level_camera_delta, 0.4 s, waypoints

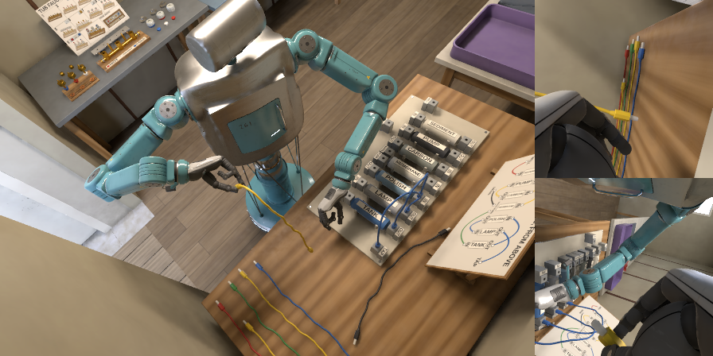R -235 737 385, 71 53 -46, 55 0 84, 3, tips 17 34 124, 16 59 125, 7 45 62. L 25 1063 365, 17 78 -61, 85 20 49, 17, tips 15 -24 124, 15 -70 125, 6 -43 74. Base. Camera 1147, -18 87 47, 98 20 0

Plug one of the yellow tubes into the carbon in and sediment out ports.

R498508500500500500497t502516494i502484495m500500500 L500500500500500500499t501501499i500501500m500500500 B500500500
